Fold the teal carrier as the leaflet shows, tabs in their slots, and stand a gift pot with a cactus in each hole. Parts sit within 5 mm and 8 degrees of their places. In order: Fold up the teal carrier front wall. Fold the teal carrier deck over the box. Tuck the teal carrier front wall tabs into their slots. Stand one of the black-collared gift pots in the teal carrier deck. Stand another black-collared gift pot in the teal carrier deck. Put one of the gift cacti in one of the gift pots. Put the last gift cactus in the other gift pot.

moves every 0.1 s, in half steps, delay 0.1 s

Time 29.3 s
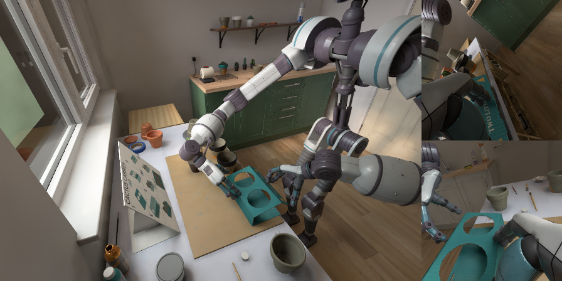C533 R518670417566572523527506404119t521486652i529630653m505630654e532609520 L571667399468594487540501408119t521514652i530371654m506370654e699613340

L520540507
L514540505500500500500
L506538503
L494526497
L487514494
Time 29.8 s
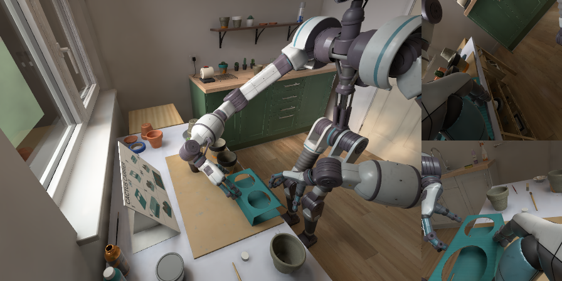C533 R518670417565572523527506404119t521486652i530630653m506630654e532609520 L574678400468594488540502408119t521514652i530371654m506369654e703614343

L481506491m499501500
L483504492
L488504495
Ri500499500m501500501
Lm498501501
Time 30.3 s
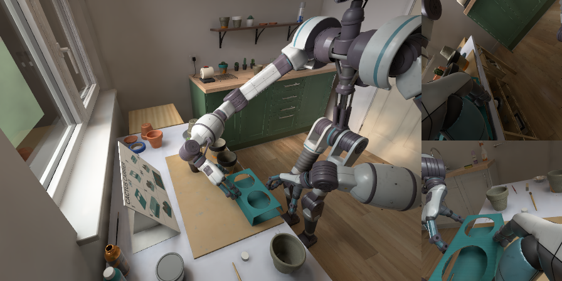C533 R518670416566572523527506404119t521486652i529630653m505630654e532609520 L571679399468594488539501408119t521514652i530371654m507369654e701616343

hold
L499500499
L496498496m498501500
R501504501m501500500 L490496493
R500504500i500498501 L487494491
